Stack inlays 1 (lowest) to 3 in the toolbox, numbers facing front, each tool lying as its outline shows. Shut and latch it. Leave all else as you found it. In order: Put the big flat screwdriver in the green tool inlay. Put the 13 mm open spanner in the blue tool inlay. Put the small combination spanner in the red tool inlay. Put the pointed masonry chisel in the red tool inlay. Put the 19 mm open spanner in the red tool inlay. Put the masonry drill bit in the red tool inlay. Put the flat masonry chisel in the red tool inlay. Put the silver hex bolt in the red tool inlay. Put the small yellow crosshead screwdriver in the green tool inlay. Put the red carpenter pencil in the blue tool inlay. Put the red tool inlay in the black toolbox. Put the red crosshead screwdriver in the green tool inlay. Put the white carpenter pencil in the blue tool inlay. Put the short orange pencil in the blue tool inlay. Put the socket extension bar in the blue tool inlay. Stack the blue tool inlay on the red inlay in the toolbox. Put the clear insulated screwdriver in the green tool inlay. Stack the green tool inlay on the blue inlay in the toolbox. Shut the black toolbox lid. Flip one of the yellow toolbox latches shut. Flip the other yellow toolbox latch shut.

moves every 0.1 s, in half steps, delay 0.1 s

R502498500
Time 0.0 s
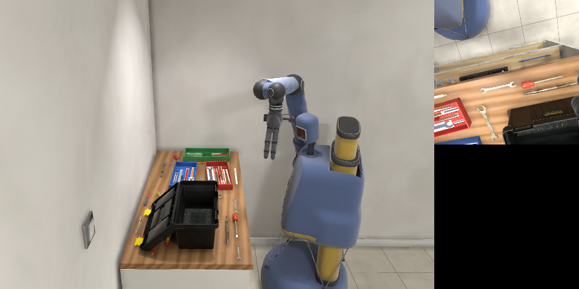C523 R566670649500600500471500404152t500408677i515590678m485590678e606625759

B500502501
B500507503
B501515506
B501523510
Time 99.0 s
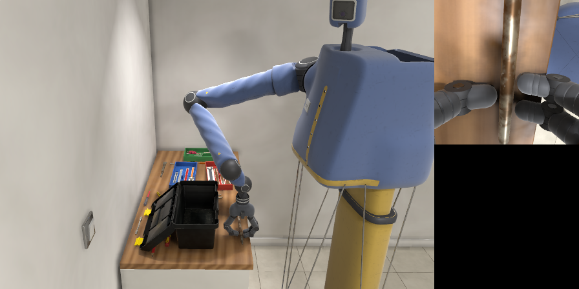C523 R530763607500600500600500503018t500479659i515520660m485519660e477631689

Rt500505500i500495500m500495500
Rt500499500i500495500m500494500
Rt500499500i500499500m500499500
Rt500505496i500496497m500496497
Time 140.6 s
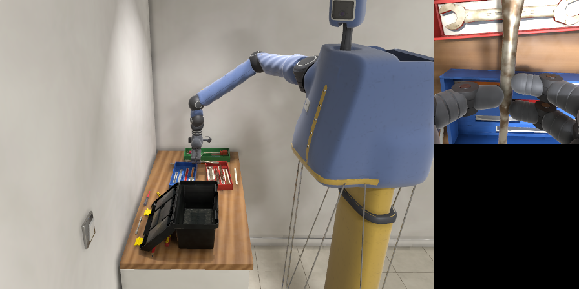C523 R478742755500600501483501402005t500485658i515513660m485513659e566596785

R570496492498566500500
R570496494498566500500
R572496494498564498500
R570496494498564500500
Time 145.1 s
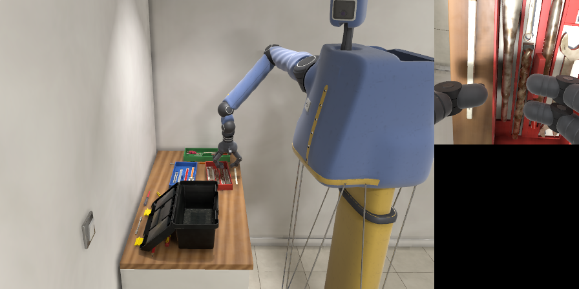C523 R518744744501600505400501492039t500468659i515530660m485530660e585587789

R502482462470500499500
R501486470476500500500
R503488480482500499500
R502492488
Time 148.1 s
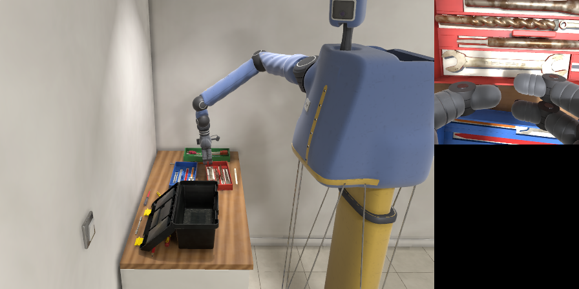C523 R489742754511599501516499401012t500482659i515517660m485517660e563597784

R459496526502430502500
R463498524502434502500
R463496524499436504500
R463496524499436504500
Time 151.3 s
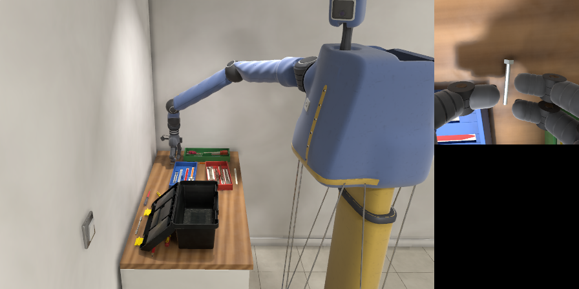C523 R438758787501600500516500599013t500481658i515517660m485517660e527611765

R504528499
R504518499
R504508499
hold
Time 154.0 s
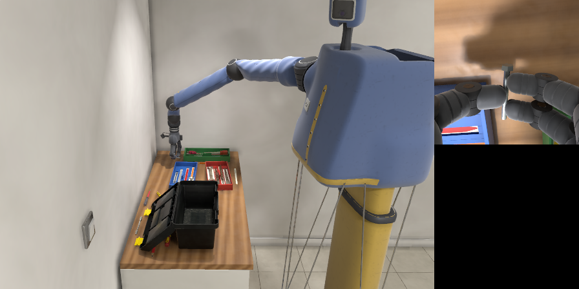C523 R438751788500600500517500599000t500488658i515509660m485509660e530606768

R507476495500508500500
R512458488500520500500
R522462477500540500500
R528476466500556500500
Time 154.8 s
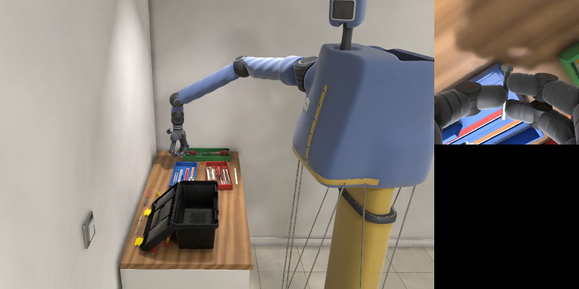C523 R446744778500600500570500571000t500488658i515509660m485509660e541602775

R535496461498566500500
R535496461500566500500
R533496463500566500500
R533496463498566500500
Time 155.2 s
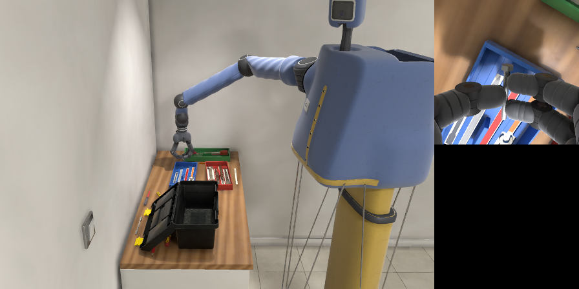C523 R453744770500600501596500528000t500488658i515509660m485509660e547602778

R531496461498566502500
R533498461500566500500
R533496463500566500500
R533496463498566500500m500496498e508496503
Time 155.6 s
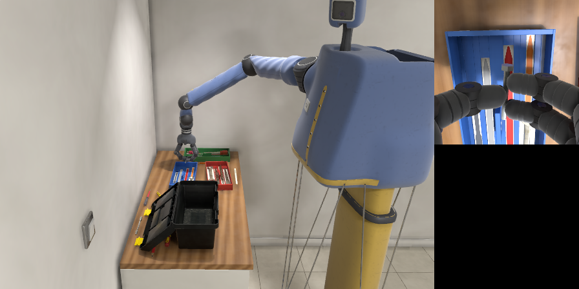C523 R460744762500600501597500477000t500488658i515509660m485509660e552602780

R533496463498566500500
R531496461498566500500
R535498461498566500500
R533496463500566500500
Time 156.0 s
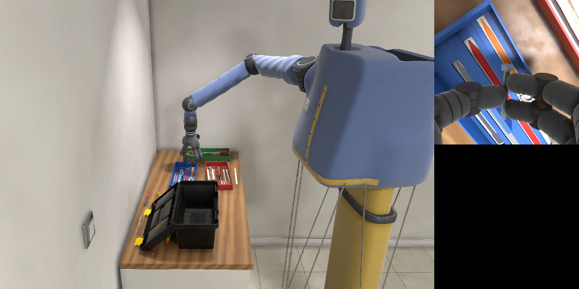C523 R467744753500600500573500432000t500488658i515509660m485509660e556601781

R533496463500566498500
R533496461498566498500
R533498461498566500500
R533498461500566500500
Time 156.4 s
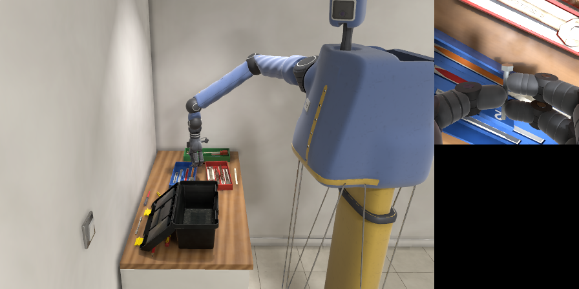C523 R474744745501600501530500405000t500488658i515509660m485509660e558601782

R533496461500566500500
R533496463498566500500
R533496463498566500500
R533498463498566500500
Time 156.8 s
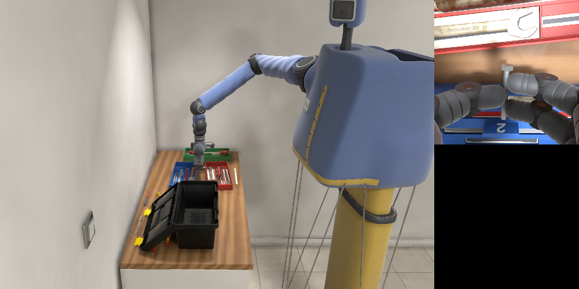C523 R480744737501600500479501402000t500488658i515509660m485509660e560601783

R533498461498566498500e498498500
R533496461498566498500
R531496461500566500500
R533498463500566500500
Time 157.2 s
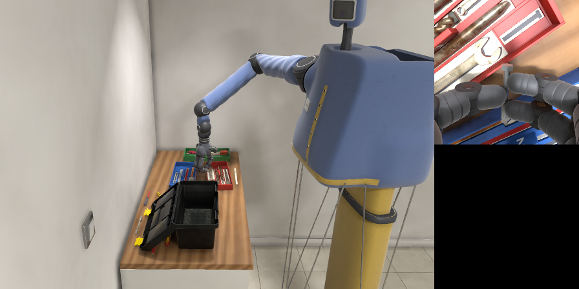C523 R487744729501600500433501425000t500488658i515509660m485509660e561601783

R533496463498564500500
R533498463498564500500
R533504463498564498500
R528512464498560498500
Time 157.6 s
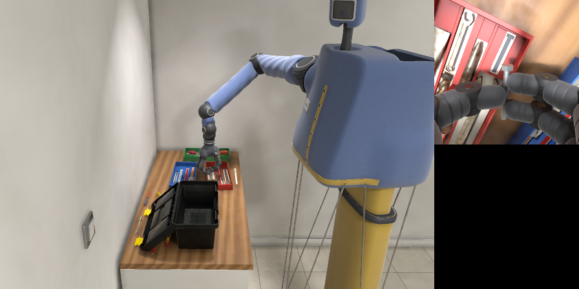C523 R494744721501600499406501467000t500488658i515509660m485509660e561601783

R518522475500542500500
R512530488500520500500
R507518495498508500500
hold
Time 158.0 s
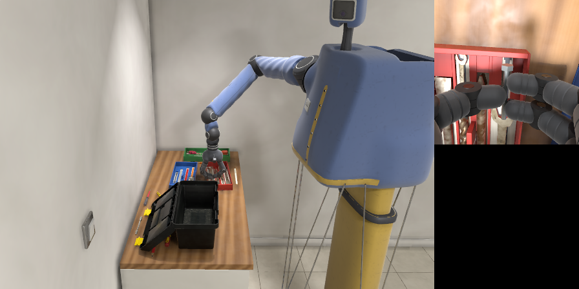C523 R498750717502600499400501493000t500488658i515509660m485509660e560604782

R502496498
hold
R502498498502500500500
R500504500502500502500i500499500m500496497
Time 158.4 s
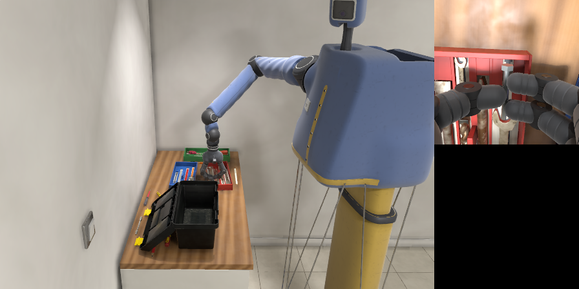C523 R498750717501600498400501494000t500488658i515509660m485509659e560604782

R498510502501498504500
R500512500
R503510496502500500500
R503504496
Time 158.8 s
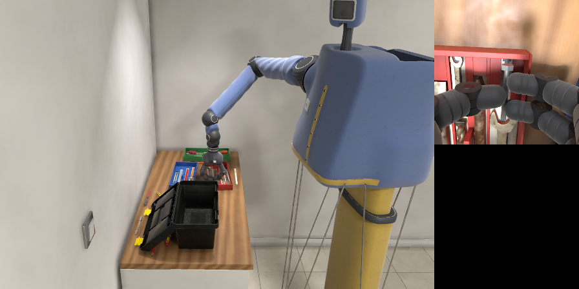C523 R497753717500600499400500493000t500488658i515509660m485509659e559606782

hold
hold
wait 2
Rt500502499i500499500m500497498
Rt500501500m500498499
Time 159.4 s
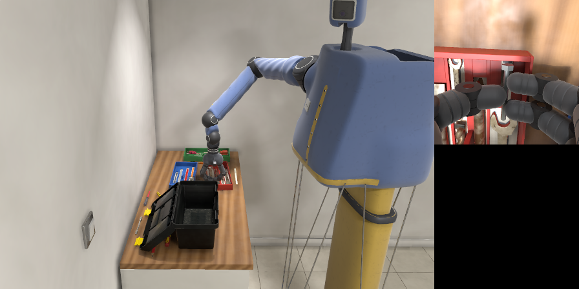C523 R497753717500600500400500493000t500488658i515509660m485509659e559606782

Ri500499500m500499500
Rt500499500i500501500m500501500
Rt500498500i500503500m500502500
Rt500496500i500504500m500504500
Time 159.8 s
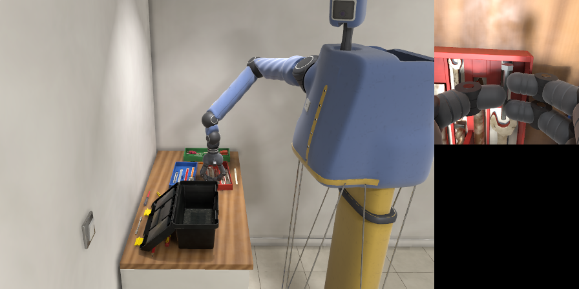C523 R497753717500600500400500493000t500487659i515510660m485509659e559606782

Rt500495500i500507500m500506500
Rm500506501
hold
Rt500499500
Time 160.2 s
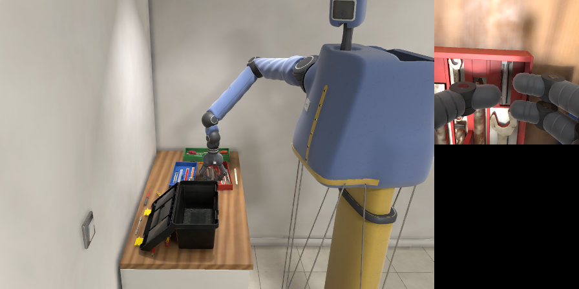C523 R497753717500600500400500493012t500482659i515517660m485516660e559606782

hold
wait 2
R501476494498500500500
R502456488496500501500t500496500i500503500m500504500
R503450472486498500500t500488500i500512500m500512500
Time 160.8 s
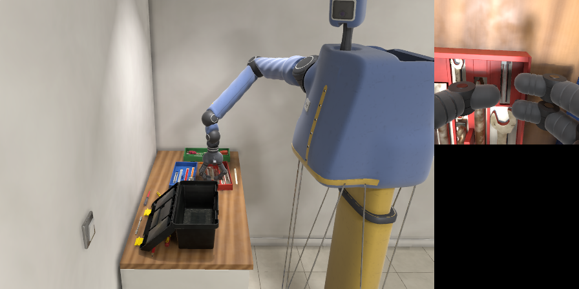C523 R497749716499600498400499493014t500481659i515517660m485517660e561604783

R505454458478498496500t500486501i500513500m500513500
R505466460480498497500t500490501
R503476470484498497500
R503486484490498498500t500499500
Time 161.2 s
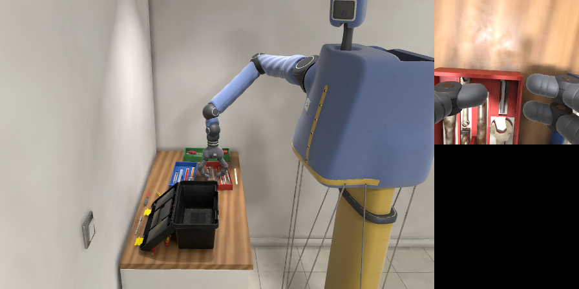C523 R498742708501599486400500492038t500468660i515530661m485529660e563601784

R503494494t500500499
hold
hold
R493498495500486500500t500505500i500495500m500496500
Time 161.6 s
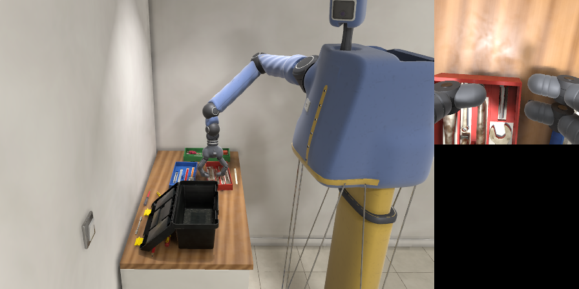C523 R498741707502598483400500491040t500468659i515530661m485530660e564600784

R481498493500470500500t500509500i500492500m500492500e471506491
R469498491502456500500t500504499i500496499m500497499
R459496489504444503500t500501500i500497500m500497500
R458498485504436503500t500501500i500495500m500495500
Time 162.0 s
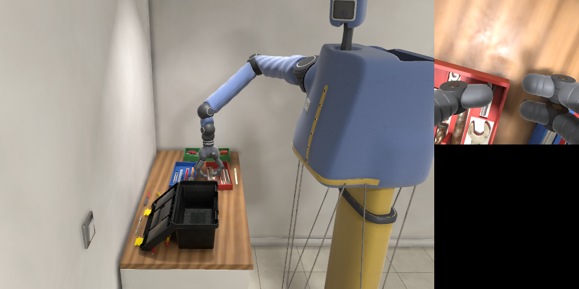C523 R491741706507599485409500459029t500474658i515525660m485525660e556603781

R456496484504434503500m500495500
R456496486506436503500t500504500i500496500m500495500
R458496487506436503500t500504500
R458496487504436503500t500504500
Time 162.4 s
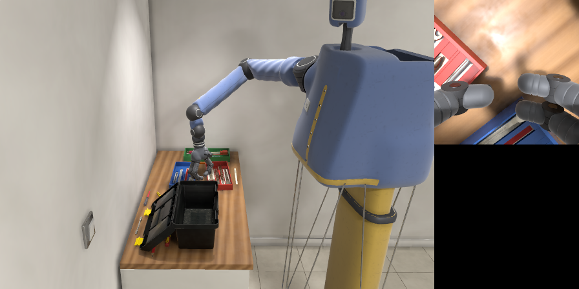C523 R481741703511599491440500420020t500477659i515520660m485520660e544608775

R458496487504436503500t500504498i500495498m500496498e444508470
R458498485503436505500t500501500i500499500m500499500
R456496486503434505500m500501500
R460496487503434505500m500502501
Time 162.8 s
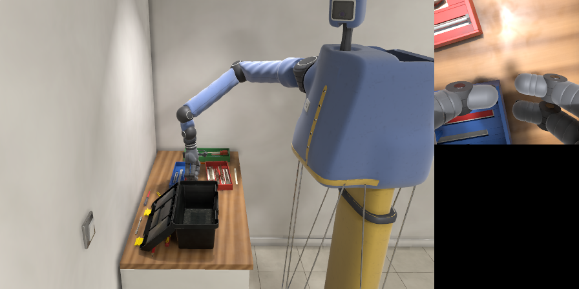C523 R471741701511599498487500401016t500480658i515518660m485518660e532610769

R460498487501436504500
R460498487501436504500i500501500
R458496487501436504500
R458496485499434504500e466498476
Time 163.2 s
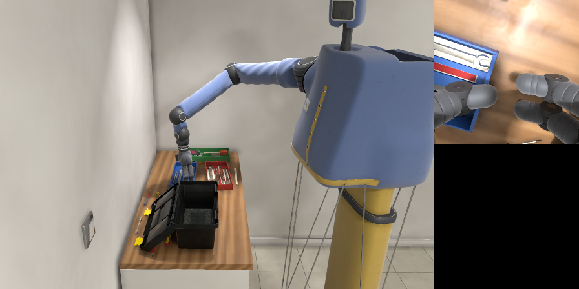C523 R461741698508600503536500407017t500479659i515519660m485519660e525611763

R460496487499434504500
R460494487499436504500
R460498487499436504500
R457496489499436504500
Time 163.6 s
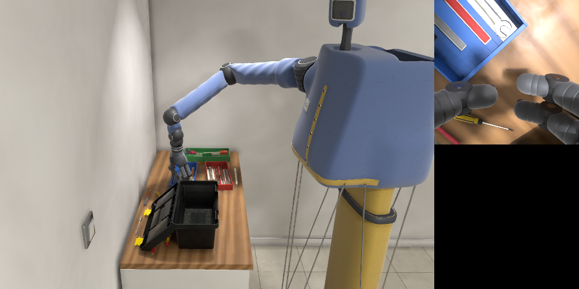C523 R451741696504600505577500436017t500479659i515519660m485519660e519611759

R458496487497436504500
R459496489497436504500e478494484
R459496489498436502500e477494482
R458494487498434502500e475496480
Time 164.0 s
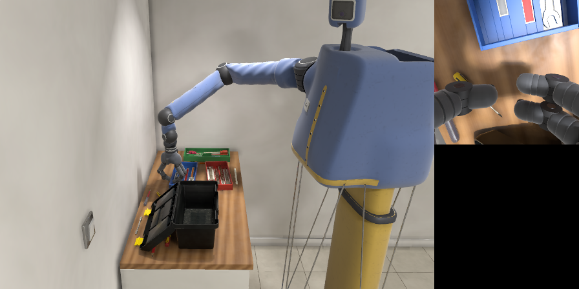C523 R443741694501600504597500475017t500479659i515519660m485519660e515610756

R460496487498434502500e477498480
R459500489498436502500e475500478
R457504489498438502500e474500475
R465524494498450502500e474510473
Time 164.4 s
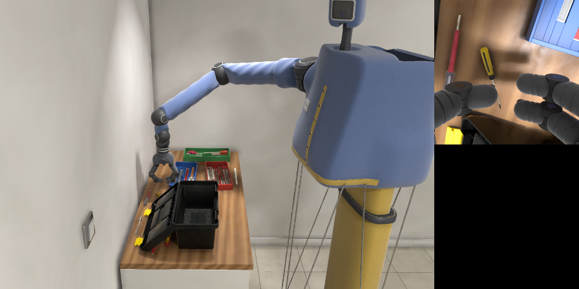C523 R431742691500600501595500531017t500479659i515519660m485519660e508609750

R471544501498464500500e476520472
R476540512500480500500
R479528517
R490512510
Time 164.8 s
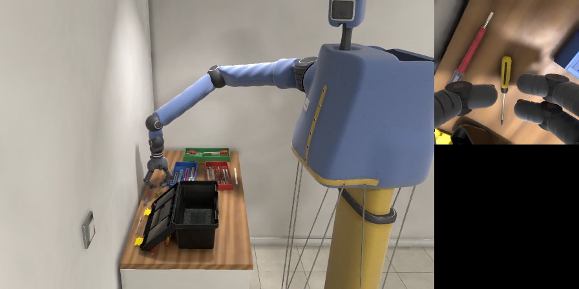C523 R425751693501600500588499547017t500479659i515519660m485519660e504612745

R502500502
hold
R502496498
hold
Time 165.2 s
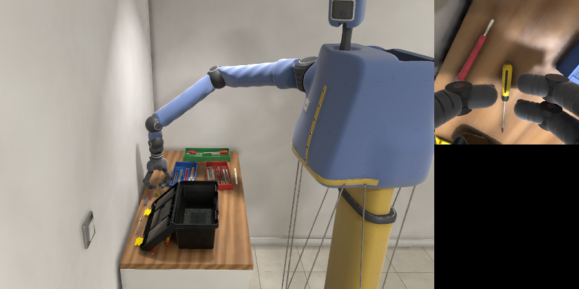C523 R425751694500600500588500547017t500479659i515519660m485519660e504612745

hold
R503518496
R505540497500502500500
R507544497
R505534497
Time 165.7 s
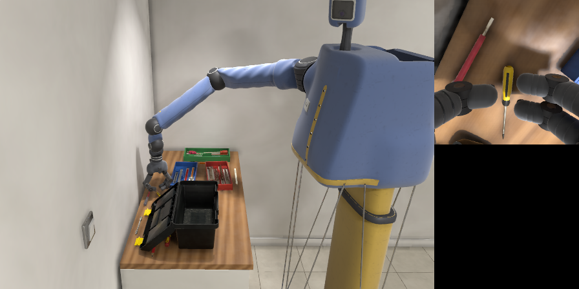C523 R425758693501600500589499546017t500479659i515519660m485519660e503616743

R502528498500500502500
R504522499
R502510498
hold
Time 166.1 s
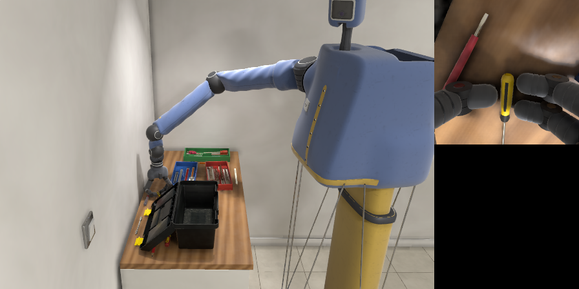C523 R425763693500600500589500546017t500479658i515519660m485519660e503619742

hold
R502498498
R502496498t500504501i500497501m500496501
R502494498t500505500i500496500
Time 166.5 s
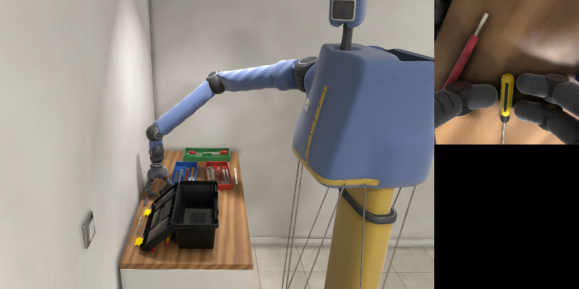C523 R425763693500600500589500546017t500479658i515519660m485519660e503619742

Ri500495500m500495500
Rt500504500i500495500m500495500
Rt500499500i500499500m500495500
Rt500500499m500499499
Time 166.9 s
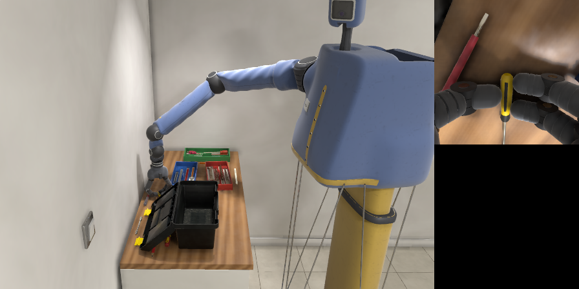C523 R425763693500600500589500546008t500484659i515515660m485515660e503618742

Rt500502497i500498498m500499498
Rt500505497i500497498m500499498
Rt500504498
R502488498t500504499i500496499m500497499
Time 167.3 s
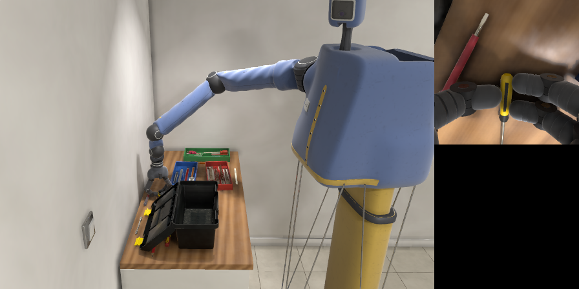C523 R425763693500600500589500546007t500484657i515514660m485514660e503618742

R502478498
R502462498
R502452498i500496498m500496498
R502450498t500504498m500496499
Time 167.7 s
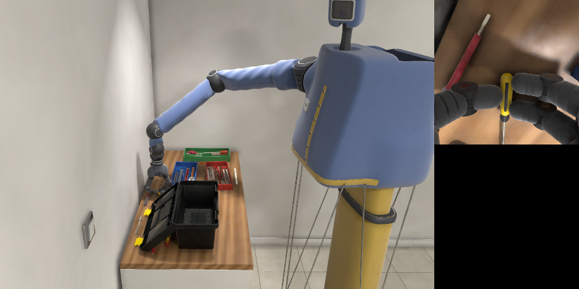C523 R425757693499600500589500546006t500485658i515514660m485513660e504615745

R502456498
R502472500e498484502
R502490498
hold
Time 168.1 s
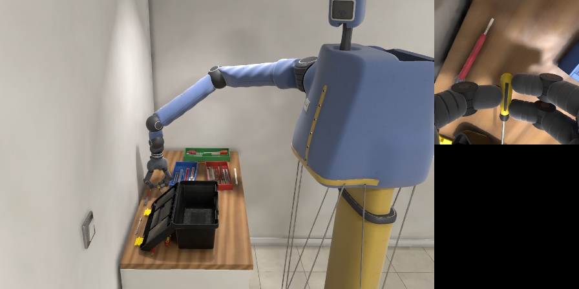C523 R425751693499600500589500546006t500485658i515514660m485513660e504611746

hold
R513482508
R525462520500502500500
R525440531500508500500
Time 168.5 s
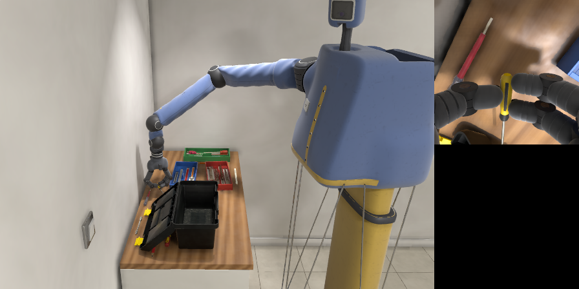C523 R427748695500600500589500546006t500485658i515514660m485513660e507609749

R526430537502514500500
R531448556506530501500
R537472579508544501500
R541490590508550501500
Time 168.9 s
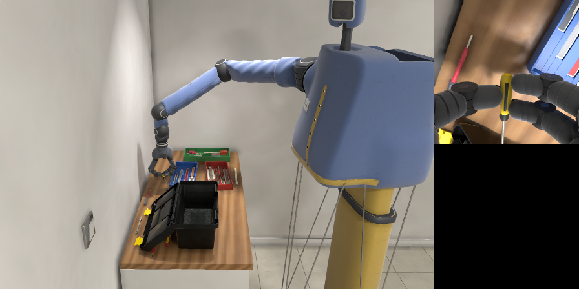C523 R432737704499600502594501534006t500485658i515514660m485513660e514605756

R543496593508550499500
R543498593510550500500e536496526
R541496590510552500500e532490524
R542496588511552498500
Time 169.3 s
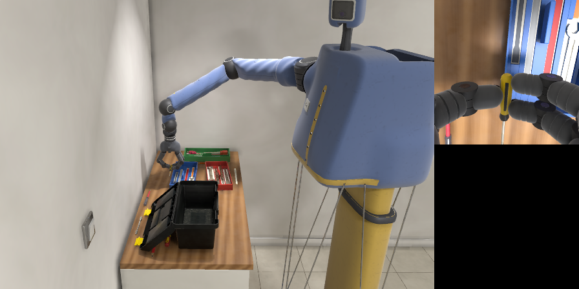C523 R441736725500600509600500496006t500485658i515514660m485513660e525603765

R543496591511550496500
R541496590509550495500
R541498594509550495500
R541498592509550495500
